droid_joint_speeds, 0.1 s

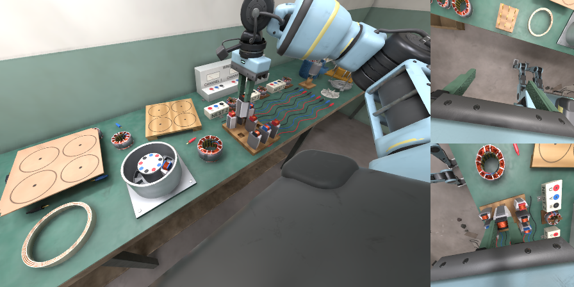R joints 138 64 -91 100 -80 103 -48, 492 -382 213, 0 0 -100, 100 -8 0, 24. L joints 53 128 14 104 138 -114 21, 279 432 434, 0 0 -100, 0 -100 0, 110. Torso joints 362. Base. Head -36 48. Camera 194 -47 461, 54 -39 -74, -59 -81 0

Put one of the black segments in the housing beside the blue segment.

[-0.03, -0.46, 0.02, 0.21, 0.13, -0.17, 0.79, 1.00, 0.01, -0.01, -0.01, 0.02, 0.00, 0.01, 0.01, 0.00, 0.005, 0.000, 0.000, 0.00, 0.00, 0.00]
